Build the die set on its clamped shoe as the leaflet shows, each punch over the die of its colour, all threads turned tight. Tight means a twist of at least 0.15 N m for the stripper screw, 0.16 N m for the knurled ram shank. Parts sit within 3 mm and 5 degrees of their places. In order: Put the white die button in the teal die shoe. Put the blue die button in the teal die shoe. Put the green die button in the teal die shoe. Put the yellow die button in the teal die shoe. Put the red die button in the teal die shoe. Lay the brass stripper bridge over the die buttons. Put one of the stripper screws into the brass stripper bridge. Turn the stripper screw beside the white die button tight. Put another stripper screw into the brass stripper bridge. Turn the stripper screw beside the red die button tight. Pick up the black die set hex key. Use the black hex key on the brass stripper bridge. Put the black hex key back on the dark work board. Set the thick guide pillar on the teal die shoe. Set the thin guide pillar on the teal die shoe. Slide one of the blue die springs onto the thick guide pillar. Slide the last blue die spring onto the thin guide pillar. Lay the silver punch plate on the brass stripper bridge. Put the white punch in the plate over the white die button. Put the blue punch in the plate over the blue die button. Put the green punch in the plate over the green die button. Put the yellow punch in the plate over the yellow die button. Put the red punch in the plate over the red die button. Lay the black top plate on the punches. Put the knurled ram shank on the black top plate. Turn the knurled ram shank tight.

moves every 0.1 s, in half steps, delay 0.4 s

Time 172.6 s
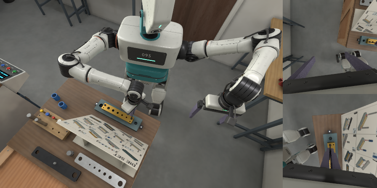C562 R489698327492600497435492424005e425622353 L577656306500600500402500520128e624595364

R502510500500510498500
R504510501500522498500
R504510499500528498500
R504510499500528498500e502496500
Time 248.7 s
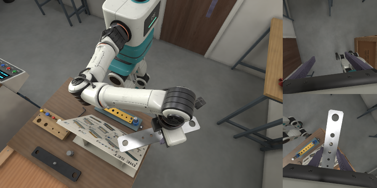C562 R520636287500600500530500405054e456600311 L606631481500600500459500409128e565569536

B462498543
R500496500 L502500499 B472499532
R500498498 B483500520
R500498498 B494500506
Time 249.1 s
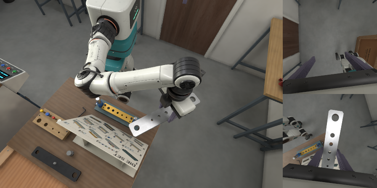C562 R527635306500600500549500413054e460600317 L573631514500600500478500402128e520569560

R500498498 L504502499 B500500492
B501500478
L500500498 B500500464
R494496499500502500500 B500500452
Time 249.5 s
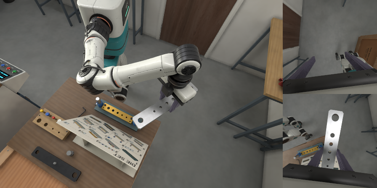C562 R528635315500600500556499417054e461600321 L556630525501600500486500401128e496569568

L499498498 B500500443
R498496500 B500500435
B499500429
L500500500 B499500427
